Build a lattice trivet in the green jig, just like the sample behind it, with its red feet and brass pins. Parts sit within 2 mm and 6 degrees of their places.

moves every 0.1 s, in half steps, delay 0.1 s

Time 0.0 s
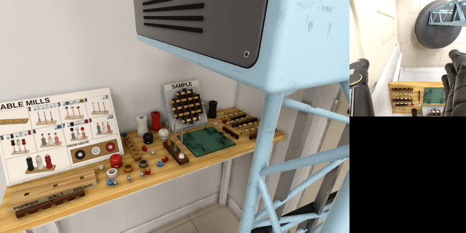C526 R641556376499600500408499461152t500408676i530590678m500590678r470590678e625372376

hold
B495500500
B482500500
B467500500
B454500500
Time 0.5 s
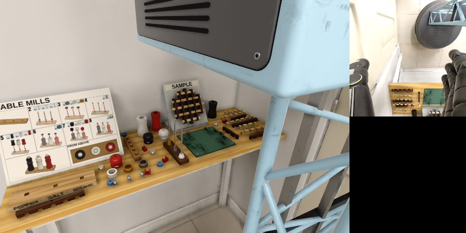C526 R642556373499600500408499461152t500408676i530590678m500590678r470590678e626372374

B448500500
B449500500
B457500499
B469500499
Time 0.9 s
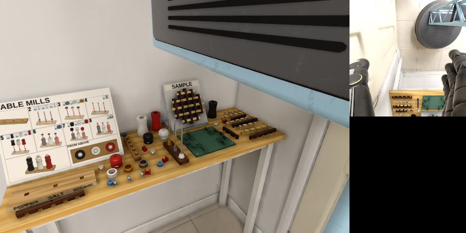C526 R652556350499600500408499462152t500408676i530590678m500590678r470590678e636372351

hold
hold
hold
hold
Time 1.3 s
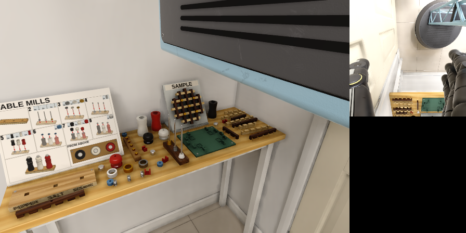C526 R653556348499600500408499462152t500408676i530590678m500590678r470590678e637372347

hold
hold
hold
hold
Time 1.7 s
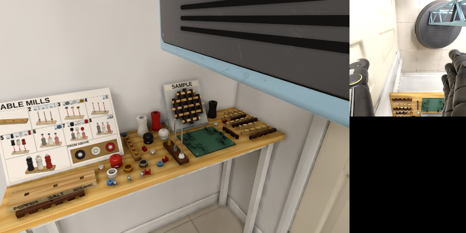C526 R653556347499600500408499462152t500408676i530590678m500590678r470590678e637372347

Ri500506497r500506497
Ri500517492r500517492
Ri500522488r500522488
Ri500523487r500523487
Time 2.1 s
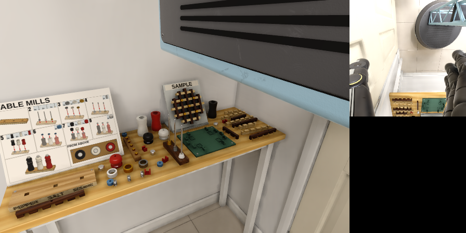C526 R653556347499600500408499462152t500408676i530600674m500590678r470600674e637372347

Ri500518488r500518488
Ri500514489r500514489
hold
hold
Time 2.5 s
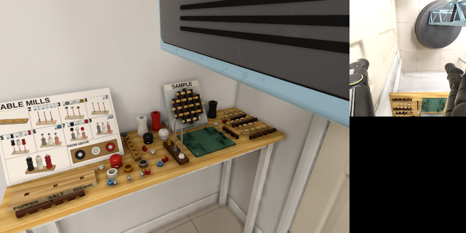C526 R653556347499600500408499462152t500407676i530621660m500590678r470621660e637372347

R491496511t500502500m500499500
R479492524t500505500m500495500
R460484545t500508500m500492500
R446480563500498500500t500510500m500490500
R439478567500496500500t500511500m500490500
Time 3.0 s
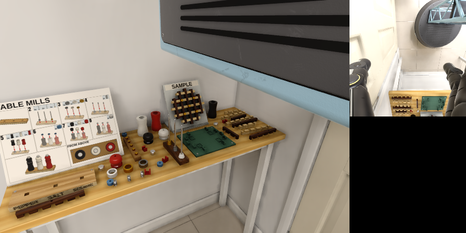C526 R649554352499600500408499462150t500412676i530621660m500585679r470621660e633370351

R439480564500492500500t500509499m500489499
R441480560498486501500t500507499m500490499e431482552
R438482557500482503500t500506499m500490499e428484552
R438482557500480503500t500506500m500490500e426486549
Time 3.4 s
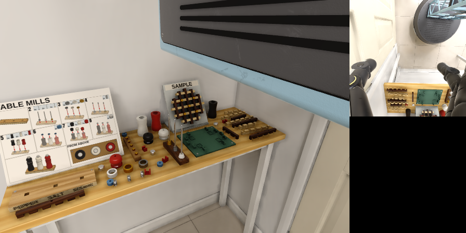C526 R636550366499600499410499456125t500423676i530621660m500571678r470621660e619366363

R438484554500478503500t500507500m500489500e425488545
R437484550498476501500t500508500m500488500e424488540
R434484549498476501500t500509500m500488500
R434484549498476501500t500509500m500488500
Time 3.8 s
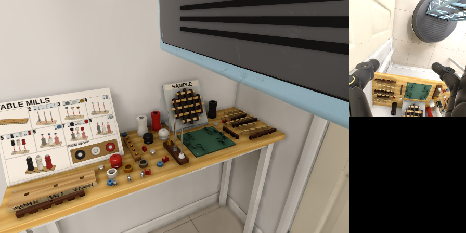C526 R621546378498600499419498441103t500431676i530621660m500557678r470621660e598363374

R433486548500476503500t500509500m500488496
R432486546500474503500t500509500m500488491
R430486545498474501500t500509500m500489487
R428486545498474501500t500509500m500490486
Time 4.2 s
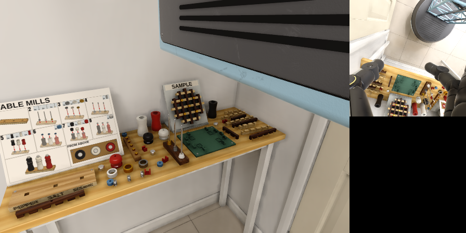C526 R608543387497600498430496429081t500440676i530621660m500543674r470621660e586361378

R423488546498474501500t500509500m500490491
R422488544498474501500t500510495m500490495
R420488546498474501500t500511490m500490498
R415486545498472501500t500512485m500494499e425496496
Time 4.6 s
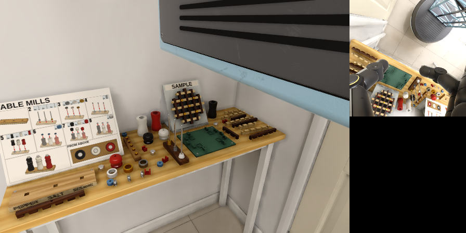C526 R590540397497600495447495415054t500452674i530621660m500529661r470621660e563360381

R412486545497470503500t500511486m500495500
R411488544497470503500t500510490
R406488545498470501500t500508495
R401488544498468501500t500506499
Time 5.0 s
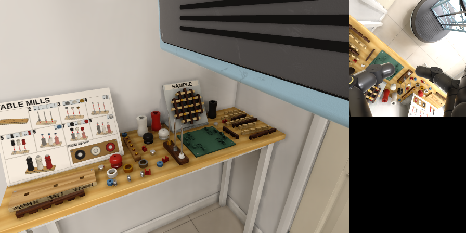C526 R572537407498600493467492406034t500466658i530621660m500523660r470621660e546360380

R396488543498468501500t500506501
R397490540498468501500t500506501
R395490541498468501500t500503500i500503497m500498499r500503497
R395490541497466500500t500503499i500501499m500495498r500501499e447508488
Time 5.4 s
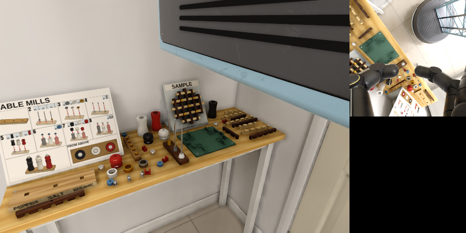C526 R550535415499600491490491401027t500473658i530621660m500523660r470621660e531361377

R395490538497466500500t500502500i500504496m500501500r500504496e451510490
R396490535497468503500i500503497m500502500r500503497e450510491
R394490534497468503500i500505496m500503501r500505496e448512492
R394492534498468501500i500503497e449516494
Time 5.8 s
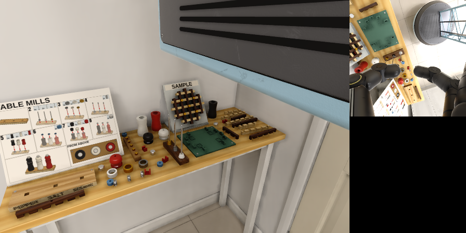C526 R531533422502599489511489401024t500474658i530620661m500522659r470620661e522363375

R391492534499468498500e452518494
R392492531499468498500i500505496r500504496e454520495
R393492530498468501500i500505496e453522498
R393494530498468501500r500503497e455524500
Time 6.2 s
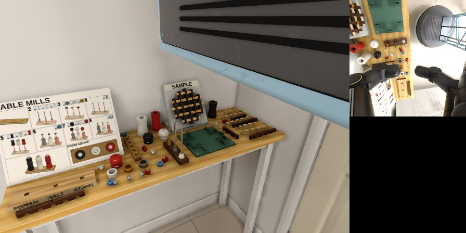C526 R508531429505599488534487407025t500475658i530619662m500523660r470622659e511366374

R393494530497472500500i500504497r500504496e442530495
R392494528500478500500r500503497e422536481
R392494525500486500500e411542471
R397496521500492500500e428540478
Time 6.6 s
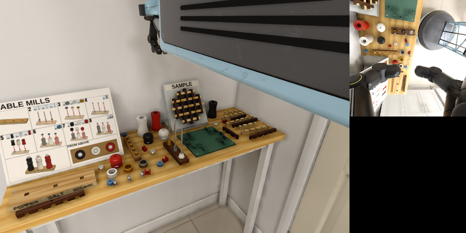C526 R485530436508599487553485416025t500475658i530625657m500523660r470621660e498373372

R409496521e442536485
R435496517r500503497e451530484
R458498510e468520488
R480500504e488510495
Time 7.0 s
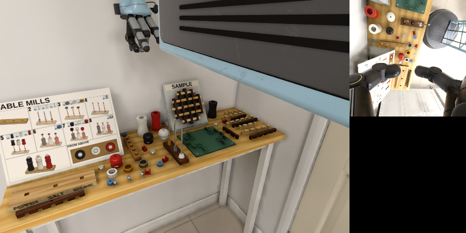C526 R465529440509599487555484418025t500475658i530624658m500523660r470620661e483382367

Rr500503497
hold
Rr500503497
R499500498r500503497
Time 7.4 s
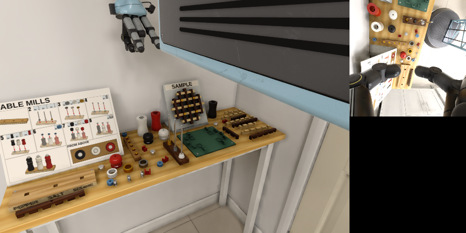C526 R464529440509599488555485418025t500475658i530624658m500523660r470618662e482383367

Rr500503497
hold
R502500499
hold
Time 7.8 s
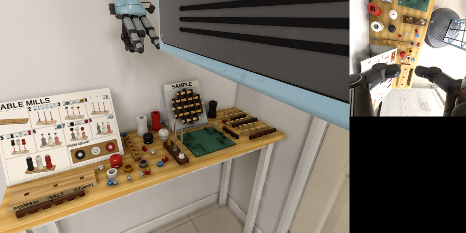C526 R463529440509599488555485418025t500475658i530624658m500523660r470616665e482382367

Rr500506495
hold
hold
Rr500505496
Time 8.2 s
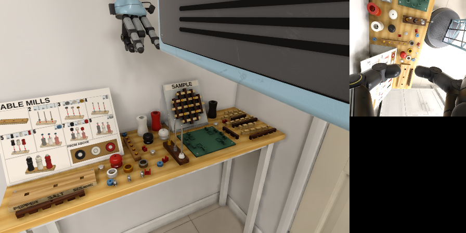C526 R463529440509599488555485418025t500475658i530624658m500523660r470618663e482382367

R500506500r500505496
R500512500r500505496e500512500
R500520500r500504496e502522499
R500528500e502528499
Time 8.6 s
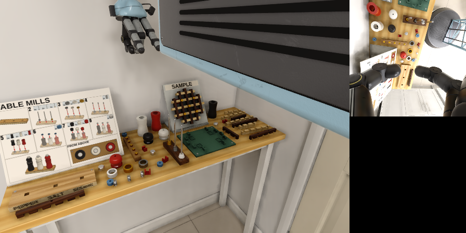C526 R463531440509599488555485418025t500475658i530624658m500523660r470622659e482383367

R500532500e500534500
R501540502e500540500
R502546499e500544500
R502550499e498546501
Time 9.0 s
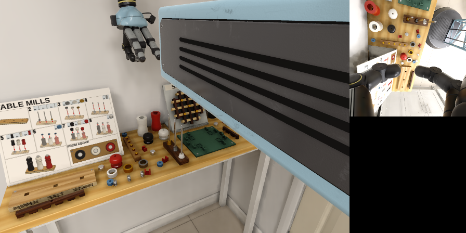C526 R463539440509599488555485418025t500475658i530624658m500523660r470624657e482391367

R500550500e497546503
R500548500e497544503
R500540500e500540500
R502538499e502540499
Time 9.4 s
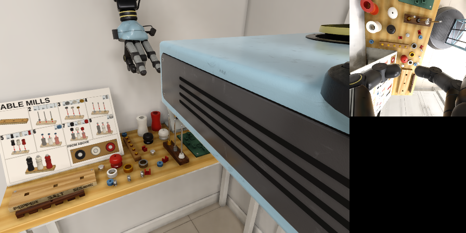C526 R463549440509599488555485418025t500475658i530624658m500523660r470624657e482400368

R502542499e500542500
R500542500e500542500
R500542500e500542500
R500540500e502540499
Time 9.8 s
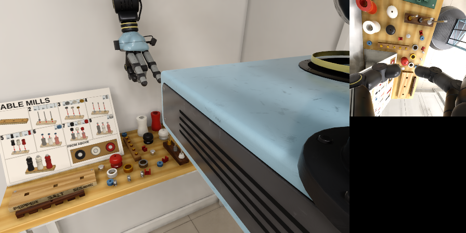C526 R463558440509599488555485418025t500475658i530624658m500523660r470624657e482409368

R502542499e500542500
R501540502e500542500
R500540500e500542500
R500542500e500542500
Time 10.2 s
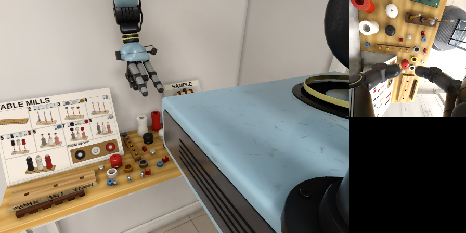C526 R463568440509599488555485418025t500475658i530624658m500523660r470624657e482420368

R500542500e500542500
R500542500e500542500
R500540500e502540499
R502544499e500542500
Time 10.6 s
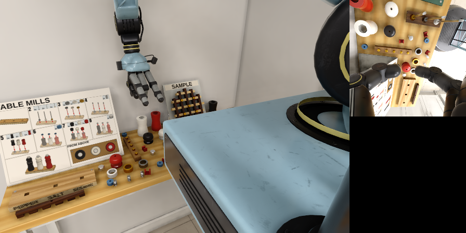C526 R463576440509599488555485418025t500475658i530624658m500523660r470624657e482427368

R500542500e500542500
R500542500e500542500
R500540500e502540499
R503542500e500542500
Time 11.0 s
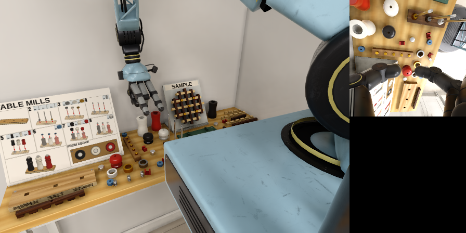C526 R463586440509599488555485418025t500475658i530624658m500523660r470624657e482438368

R501540502e499542498
R500540500e500540497
R500540500e502542499
R502542499e502544499
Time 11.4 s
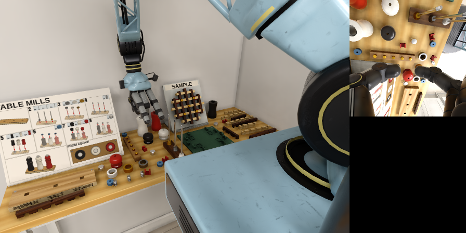C526 R463593440509599488555485418025t500475658i530624658m500523660r470624657e482445367

R500546500e500546500
R500546500e500544500
R500546500e498544501
R500542500e500542500
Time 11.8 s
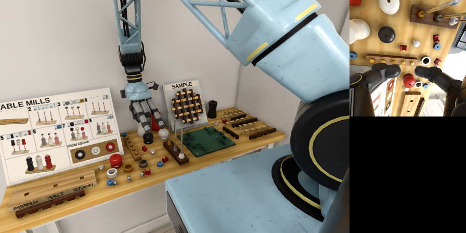C526 R463604440509599488555485418025t500475658i530624658m500523660r470624657e482457368

R500542500e500542500
R500542500e500542500
R502542499e500542500
R500540500e502542499
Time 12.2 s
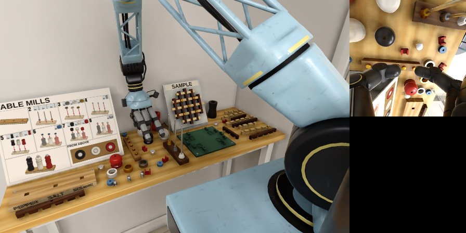C526 R463613440509599488555485418025t500475658i530624658m500523660r470624657e482466368

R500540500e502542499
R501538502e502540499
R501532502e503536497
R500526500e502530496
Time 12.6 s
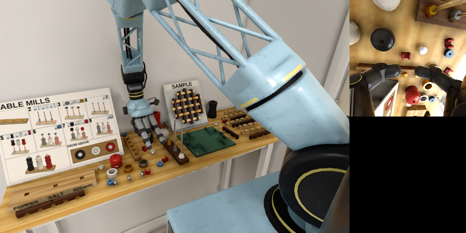C526 R463620440509599488555485418025t500475658i530624658m500523660r470624657e482472367

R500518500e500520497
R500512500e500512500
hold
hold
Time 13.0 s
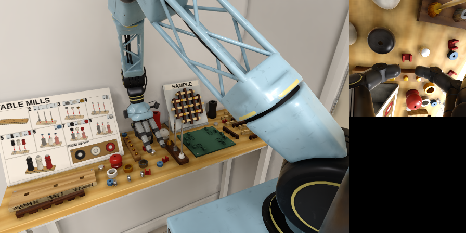C526 R463624440509599488555485418025t500475658i530624658m500523660r470624657e482477367

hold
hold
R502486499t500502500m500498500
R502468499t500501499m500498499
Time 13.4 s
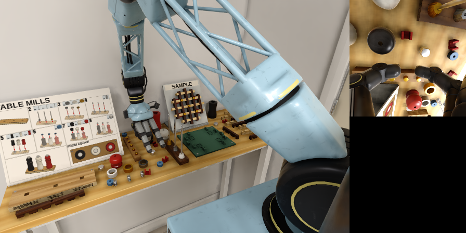C526 R463624440509599488555485418025t500475658i530624658m500523660r470624657e482477367

R500444500t500504498i500498501m500493497r500496503
R500426500500498500500t500502500i500501499m500498500r500501500
R498418501500488500500t500502499i500500499m500496499r500499501
R500420500499474498500t500499501i500504496m500501502r500502498
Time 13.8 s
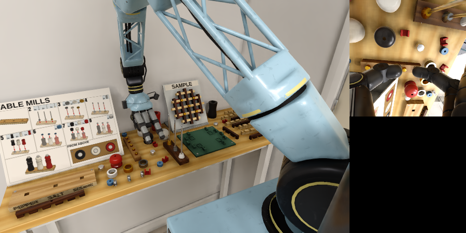C526 R463608440509599488558486420018t500478657i530621660m500519659r470624657e487469361

R498440501496458495500t500501500m500499500r500501500
R496460501496446495500t500503499i500502499m500495498r500496504
R496470501496440495500t500501500i500505496m500501500r500501499
R497468500496438495500m500502501
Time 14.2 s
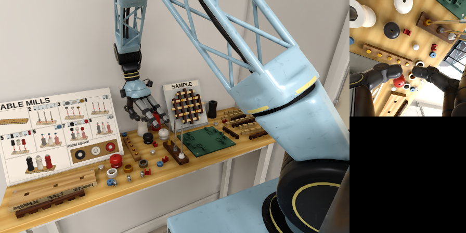C526 R463599440514599490580483442015t500479657i530620661m500516658r470623658e490466359

R497468500498438494500t500499501
R497470500499440493500r500505496
R496470501499440493500i500501499r500505496
R496470501500440494500
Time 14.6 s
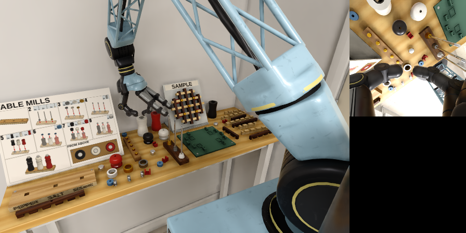C526 R462591441522598497597478489018t500478658i530624657m500519660r470622659e494462356

R492478507500440494500
R488492508500438494500
R489510509500438494500
R494530505502444496500
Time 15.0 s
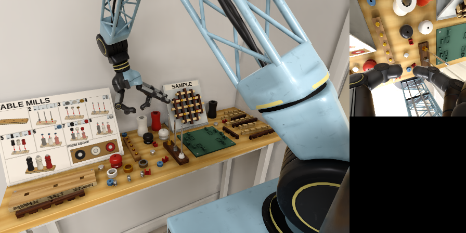C526 R460589443524597508591474533018t500478658i530625657m500519660r470625657e496460355

R498560501503460497500
R499586498502480499500
R500594500502492499500
R500588500
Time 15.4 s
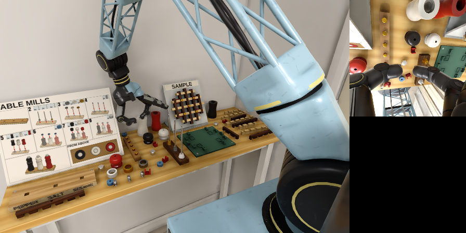C526 R460605443524596513582472551018t500478658i530625657m500519660r470625657e491465358

R502564499
R502542499
R502520499
hold
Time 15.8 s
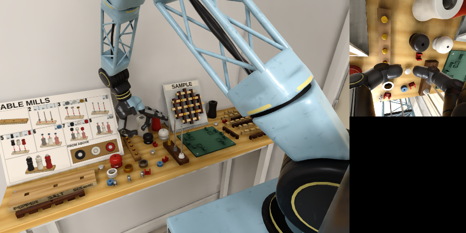C526 R460615443524596514582472550018t500478658i530625657m500519660r470625657e487469361

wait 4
R501500502
hold
hold
hold
R511498504
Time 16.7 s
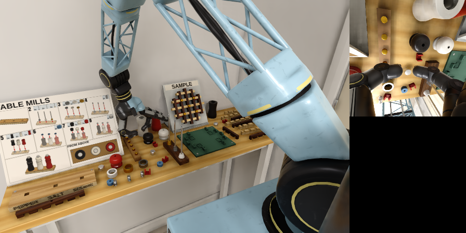C526 R460615443524596514582472550018t500478658i530625657m500519660r470625657e487469361

R525498510500500503500
R544500520498502504500
R556506528497502505500
R556534528495500507500
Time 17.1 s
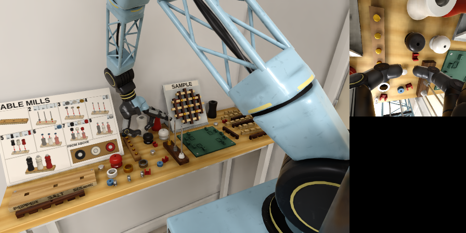C526 R467615446522597513583474550018t500478658i530625657m500519660r470625657e492468364

R548560522495500510500e529516557
R529572515495500510500
R512568508
R503552500498502504500
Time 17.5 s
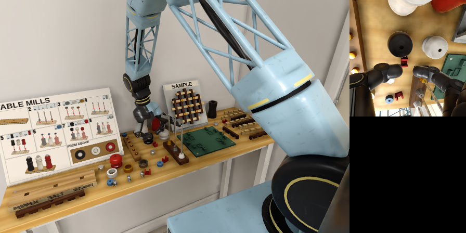C526 R475626450517598510584480551018t500478658i530625657m500519660r470625657e495471373

R499534498
R503514500
hold
hold
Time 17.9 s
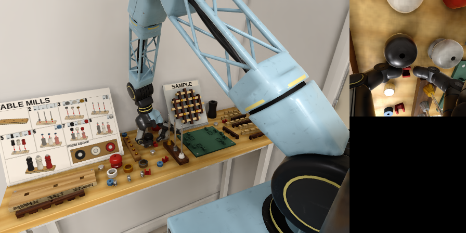C526 R475634450516598509585482550018t500478658i530625657m500519660r470625657e494475377

R499500498t500502500m500499500
Rt500505500m500495500
hold
R500498500t500504500m500495500
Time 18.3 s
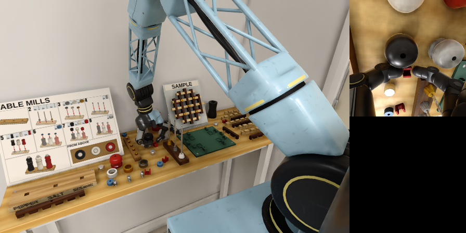C526 R475634450515598509585482550012t500481658i530625657m500517660r470625657e493475377

R500486500t500499500m500499500
R500468500t500501499i500497502m500496498r500498502
R500442500t500503498i500494505m500495497r500495504
R502418499i500493506m500495497r500493506
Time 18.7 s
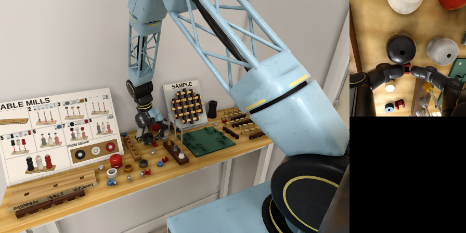C526 R475629450515598509585482550009t500482658i530623658m500514659r470624657e494474376

R502402499t500501500i500503498m500500501r500501499
R500396500t500503501m500498502
R498392501t500503501
R500392500t500504501m500496501
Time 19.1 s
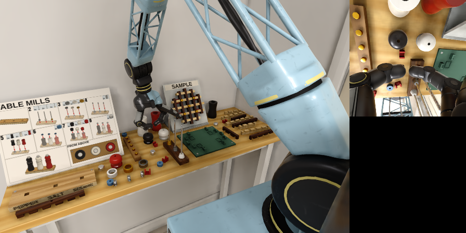C526 R475606450515598509585482550003t500485658i530624657m500511660r470624658e503461366

R506392500t500505500m500496500r500501499
R515400502
R548426506t500501499m500498499
R583456510499502498500t500501499i500498502m500496498r500496503
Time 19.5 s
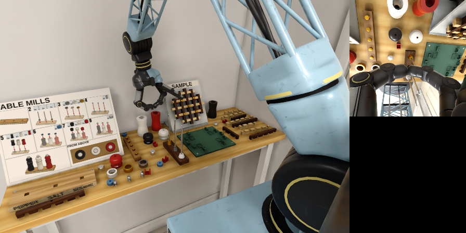C526 R479585450515598510585482550000t500488658i530624657m500509660r470624657e512453358

R606480511i500496504r500493506
R608490512499502498500i500495505r500493506
R608498512499504498500i500495504r500493506
R608500512r500494504
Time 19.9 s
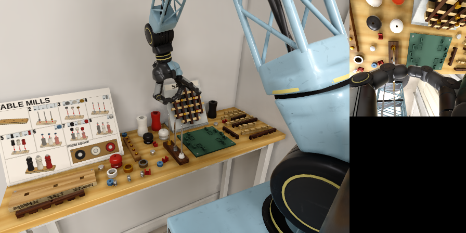C526 R501583453516598509586482549000t500488658i530619662m500508660r470617663e522448357

R608502512502504499500i500498502r500496503
R607504510
R606516509500502500500r500497502
R603530511499504498500r500497502
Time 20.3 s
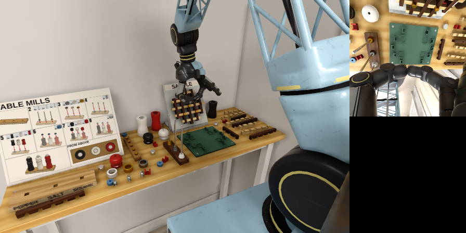C526 R521583455516598509586482547000t500488658i530616664m500508660r470614666e528446357

R597546511r500498501e525508534
R586560510502502499500t500501499m500498499r500499501
R575576506502504499500i500499500
R559586507
